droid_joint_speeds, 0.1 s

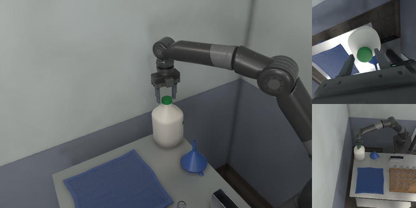R joints -34 32 -6 61 3 87 -146, 614 338 231, 0 1 -100, -9 -100 -1, 62. Camera -164 772 828, 73 -36 -57, -48 -88 -6

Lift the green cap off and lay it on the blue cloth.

[-0.22, 0.07, -0.39, -0.07, 0.19, 0.10, 1.93, 0.44]
